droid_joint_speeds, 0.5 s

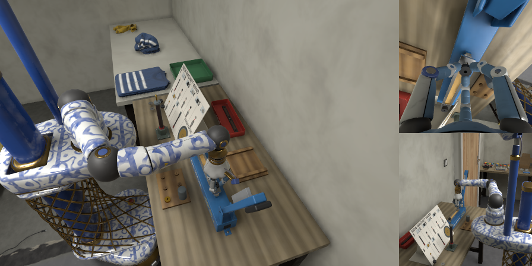R joints 78 89 87 88 -89 87 -163, 489 -308 883, 0 -1 -100, -99 13 0, 19, tips 0 -18 145, 15 8 145, -15 9 145. Torso joints 585. Base. Camera 294 -781 1642, 20 70 -69, 95 -30 -2

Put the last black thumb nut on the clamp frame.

[0.00, 0.02, -0.03, 0.00, -0.01, -0.03, 0.00, 0.97, 0.000, 0.000, 0.000, 0.000, 0.000, 0.000, 0.000, 0.000, 0.000, 0.000, 0.000, 0.000, 0.000]
